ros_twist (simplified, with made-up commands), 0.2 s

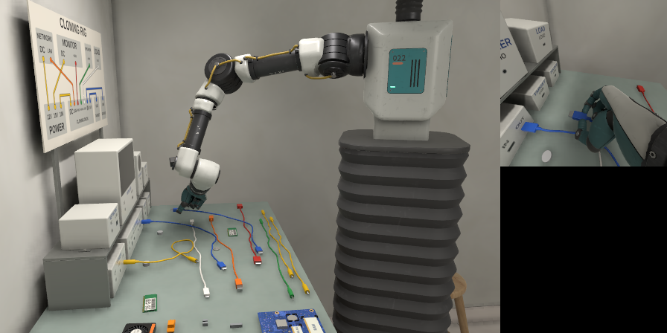R 22 -671 50, 9 -51 -86, -98 -22 2, 4, tips 18 33 107, 19 59 109, 6 45 63, -10 43 56, -22 42 51. Base. Camera 1158 -86 470, -94 -28 -21, -29 96 0

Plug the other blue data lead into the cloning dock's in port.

twist: {linear: {x: 0.003, y: 0.000, z: -0.001}, angular: {x: 0.00, y: 0.00, z: 0.00}}
gripper: {position: 0.000}
thumb: {thumb_x: 0.008, thumb_y: 0.002, thumb_z: 0.004}
index: {index_x: 0.000, index_y: 0.000, index_z: 0.000}
middle: {middle_x: 0.000, middle_y: 0.000, middle_z: 0.000}
ring: {ring_x: 0.000, ring_y: 0.000, ring_z: 0.000}
little: {little_x: 0.000, little_y: 0.000, little_z: 0.000}
cmd_vel: {linear: {x: 0.003, y: 0.000}, angular: {z: 0.35}}
